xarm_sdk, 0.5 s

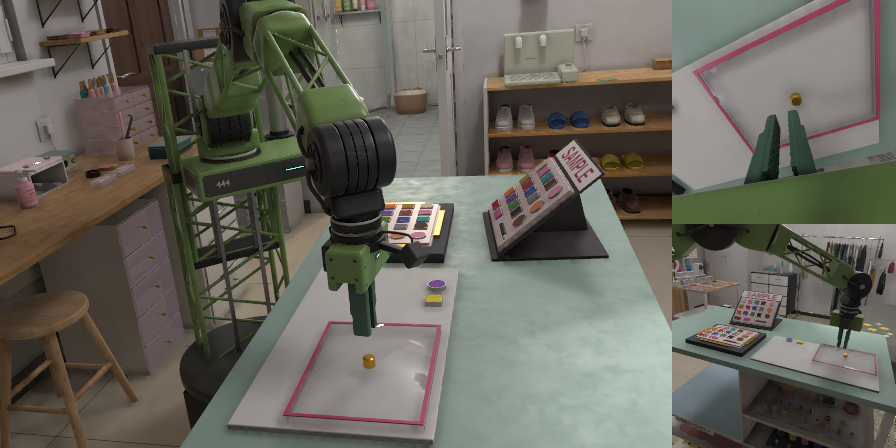R 1126 -146 58, -1 0 -100, 69 -72 -1, 13. Base. Camera 1817 -479 495, -86 38 -34, 43 90 -10
arm.set_servo_cartesian([1126.4, -146.3, 58.1, -179.6, 0.4, 43.6])
arm.set_gripper_position(104)
base.move(0.0, 0.0, 0.0)

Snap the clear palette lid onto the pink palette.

arm.set_servo_cartesian([1145.5, -154.6, 51.1, -179.6, 0.2, 50.5])
